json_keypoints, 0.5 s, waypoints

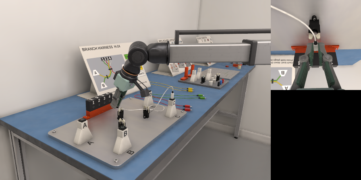R 916 485 77, 43 1 -90, -2 100 0, 10. Base. Camera 391 1113 383, 54 -79 -29, -82 -57 2
{"arm": {"points": [864.4, 483.7, 184.8, 916.8, 470.2, 76.7, 916.0, 500.0, 76.7]}, "base": [0.0, 0.0, 0.000]}

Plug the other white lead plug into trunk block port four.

{"arm": {"points": [874.2, 482.2, 171.3, 926.3, 472.6, 63.2, 926.2, 492.6, 63.2]}}
